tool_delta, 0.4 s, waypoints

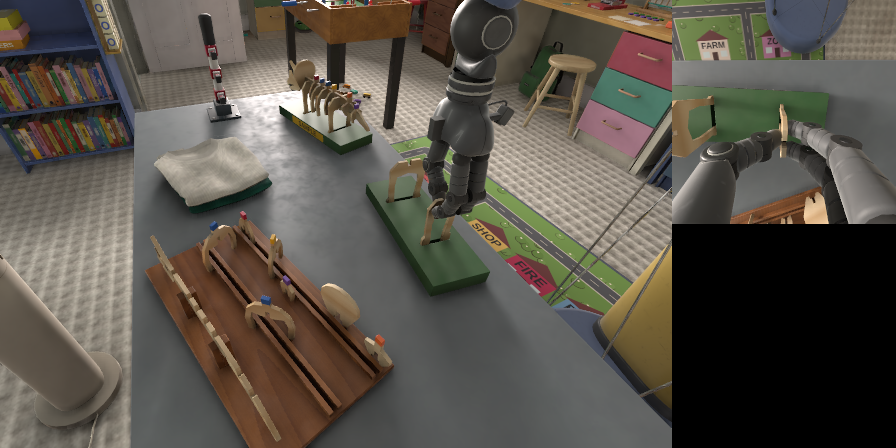R 188 379 477, 2 100 -6, 30 -6 -95, 0, tips 0 -12 175, 15 10 177, -15 10 178. Camera 500, 1 67 74, 100 -2 0

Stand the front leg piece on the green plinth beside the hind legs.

R503499507500497500500t500521489i500483492m500482492
